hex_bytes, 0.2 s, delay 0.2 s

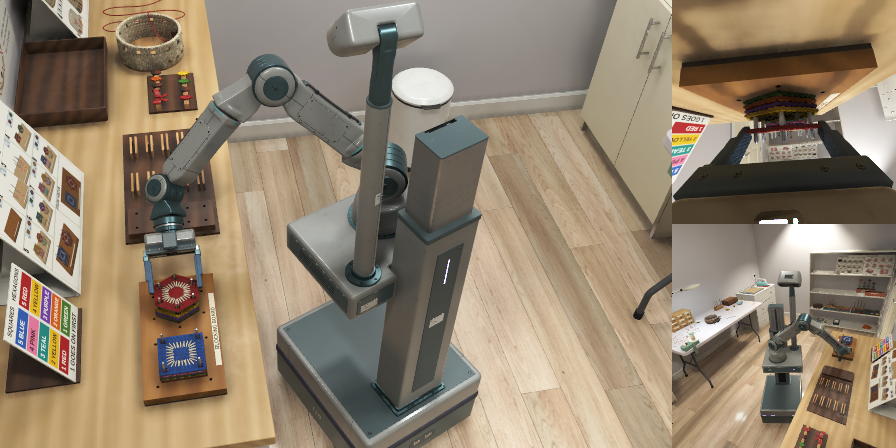R -305 1387 1152, 17 50 -85, 98 -1 20, 95. Base. Camera 1458, 3 71 70, 100 -4 0

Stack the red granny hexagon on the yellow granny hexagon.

8037FF8048008008003A2800800800
